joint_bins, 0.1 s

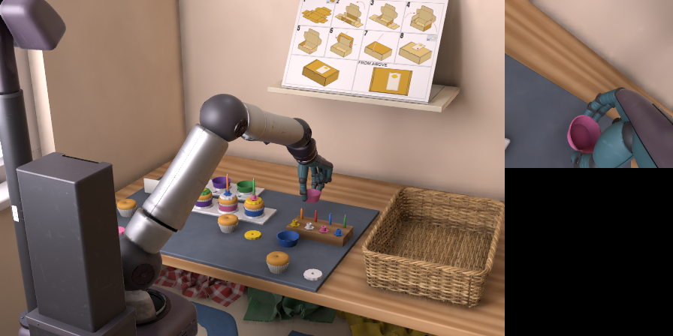R joints 31 39 28 78 -21 31 5, 690 -111 73, 0 0 -100, 100 -6 0, 50, tips 15 14 124, 24 79 126, 6 79 125, -10 41 63, -21 39 57. Torso joints 522. Camera -892 -821 830, 81 46 -37, 49 -87 -2

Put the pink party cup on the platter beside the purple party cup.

115 126 122 128 125 129 140 125 128 128 128 128 128 128 128 128 128 128 128 128 128 128 128 128
